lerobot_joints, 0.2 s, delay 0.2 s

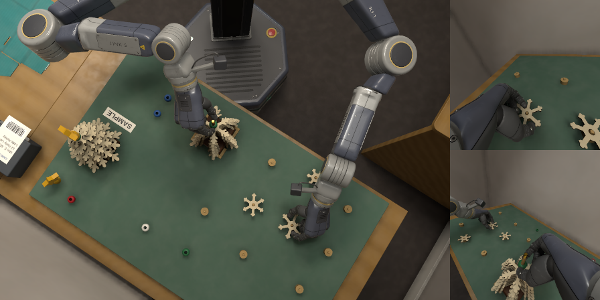R joints 51 88 -76 124 57 -78 95, 462 -97 185, 13 40 -91, 97 -23 4, 7, tips 16 32 124, 15 64 126, 6 44 68, -10 41 61, -21 40 55. L joints 23 75 -84 49 72 -38 41, 734 103 35, 8 -42 -90, -99 -9 -5, 21, tips 15 -22 124, 15 -72 126, 6 -44 74, -10 -40 66, -21 -39 59. Torso joints 514. Base. Camera 651 -78 1173, -12 1 -99, 7 100 0
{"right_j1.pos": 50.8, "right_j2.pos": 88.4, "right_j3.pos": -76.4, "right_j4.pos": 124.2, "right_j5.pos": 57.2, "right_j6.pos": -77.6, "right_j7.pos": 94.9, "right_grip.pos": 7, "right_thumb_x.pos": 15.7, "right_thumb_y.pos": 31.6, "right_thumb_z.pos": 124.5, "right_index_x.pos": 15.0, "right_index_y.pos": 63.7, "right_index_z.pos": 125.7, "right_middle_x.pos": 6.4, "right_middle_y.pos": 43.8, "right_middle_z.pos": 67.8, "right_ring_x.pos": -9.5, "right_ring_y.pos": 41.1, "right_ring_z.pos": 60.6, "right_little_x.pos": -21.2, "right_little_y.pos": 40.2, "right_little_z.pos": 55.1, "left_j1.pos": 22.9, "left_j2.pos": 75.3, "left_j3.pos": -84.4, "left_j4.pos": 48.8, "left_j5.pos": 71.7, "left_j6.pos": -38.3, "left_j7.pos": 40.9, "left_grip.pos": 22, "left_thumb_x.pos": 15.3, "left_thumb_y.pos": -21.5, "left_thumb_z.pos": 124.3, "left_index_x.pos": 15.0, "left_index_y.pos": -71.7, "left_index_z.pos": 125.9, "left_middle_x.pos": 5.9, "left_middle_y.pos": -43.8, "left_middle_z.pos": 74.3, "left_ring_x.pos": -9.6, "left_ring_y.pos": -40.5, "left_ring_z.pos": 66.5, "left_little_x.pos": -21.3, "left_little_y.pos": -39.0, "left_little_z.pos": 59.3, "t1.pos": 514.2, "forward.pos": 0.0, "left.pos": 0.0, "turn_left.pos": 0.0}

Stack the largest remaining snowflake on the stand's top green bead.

{"right_j1.pos": 51.4, "right_j2.pos": 85.3, "right_j3.pos": -81.2, "right_j4.pos": 125.1, "right_j5.pos": 51.7, "right_j6.pos": -75.6, "right_j7.pos": 96.1, "right_grip.pos": 0, "right_thumb_x.pos": 15.7, "right_thumb_y.pos": 34.1, "right_thumb_z.pos": 124.0, "right_index_x.pos": 15.5, "right_index_y.pos": 61.2, "right_index_z.pos": 125.2, "right_middle_x.pos": 6.4, "right_middle_y.pos": 43.8, "right_middle_z.pos": 67.7, "right_ring_x.pos": -9.6, "right_ring_y.pos": 41.3, "right_ring_z.pos": 60.4, "right_little_x.pos": -21.0, "right_little_y.pos": 40.2, "right_little_z.pos": 55.0, "left_j1.pos": 22.8, "left_j2.pos": 75.2, "left_j3.pos": -84.4, "left_j4.pos": 48.7, "left_j5.pos": 71.7, "left_j6.pos": -38.3, "left_j7.pos": 40.9, "left_grip.pos": 11, "left_thumb_x.pos": 15.3, "left_thumb_y.pos": -28.2, "left_thumb_z.pos": 124.3, "left_index_x.pos": 15.0, "left_index_y.pos": -62.8, "left_index_z.pos": 125.3, "left_middle_x.pos": 5.8, "left_middle_y.pos": -43.8, "left_middle_z.pos": 74.5, "left_ring_x.pos": -9.6, "left_ring_y.pos": -40.6, "left_ring_z.pos": 66.5, "left_little_x.pos": -21.4, "left_little_y.pos": -39.3, "left_little_z.pos": 59.3, "t1.pos": 514.1, "forward.pos": -0.1, "left.pos": -0.2, "turn_left.pos": 0.0}
